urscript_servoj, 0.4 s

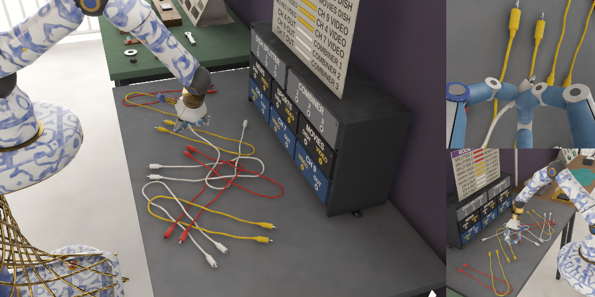R joints 17 49 9 96 32 48 -68, 538 43 870, -3 51 -86, 83 49 26, 3, tips 0 -13 133, 2 1 126, -8 11 132. Torso joints 572. Base. Camera 318 -1067 1628, 23 76 -60, 96 -29 -1
servoj([0.2936, 0.8542, 0.1619, 1.6785, 0.5571, 0.8357, -1.1949])
rq_move(250)
set_thumb([0.000, -0.013, 0.133])
set_index([0.002, 0.001, 0.126])
set_middle([-0.008, 0.011, 0.132])
set_torso([0.572])
set_base([0.000, 0.000, 0.0000])

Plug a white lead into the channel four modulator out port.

servoj([0.3587, 0.8198, 0.1778, 1.8212, 0.4419, 0.8557, -1.4036])
rq_move(255)
set_thumb([0.000, -0.005, 0.128])
set_index([0.002, 0.000, 0.126])
set_middle([-0.003, 0.001, 0.126])
set_base([0.000, 0.000, 0.0005])
